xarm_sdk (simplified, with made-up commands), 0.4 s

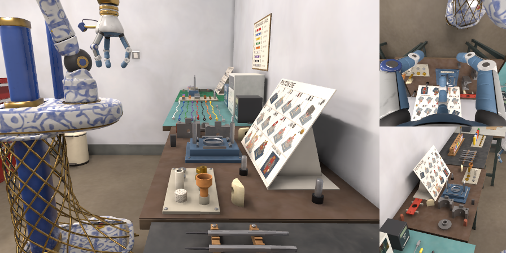R 209 -295 328, -3 -3 -100, 69 72 -4, 70, tips 0 -50 147, 35 20 147, -35 20 147. Base. Camera 255 -1262 337, 22 95 -24, 97 -23 -1
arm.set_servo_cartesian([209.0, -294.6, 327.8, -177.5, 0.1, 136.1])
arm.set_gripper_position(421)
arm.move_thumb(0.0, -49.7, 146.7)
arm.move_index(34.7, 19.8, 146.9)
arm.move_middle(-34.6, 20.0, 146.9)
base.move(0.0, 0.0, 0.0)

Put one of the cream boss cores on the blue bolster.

arm.set_servo_cartesian([269.1, -251.1, 294.1, -177.5, 0.8, 109.7])
arm.set_gripper_position(291)
arm.move_thumb(0.0, -36.4, 146.3)
arm.move_index(27.6, 16.0, 146.8)
arm.move_middle(-27.5, 16.1, 146.8)
